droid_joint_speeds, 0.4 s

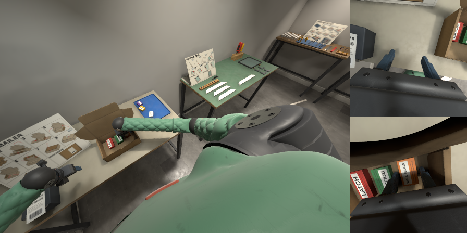R joints 32 22 -57 95 25 -86 55, 728 -19 22, 26 0 -96, -1 -100 0, 54. L joints 26 64 -56 128 35 -73 61, 582 318 146, 37 0 -93, -1 -100 0, 70. Torso joints 933. Base. Camera 122 -41 845, 49 -38 -79, -60 -80 1

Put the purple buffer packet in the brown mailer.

[0.03, 0.07, 0.07, 0.30, 0.07, -0.26, 0.04, 0.51, 0.00, 0.00, 0.00, 0.00, 0.00, 0.00, 0.00, 0.37, 0.000, 0.000, 0.000, 0.000]
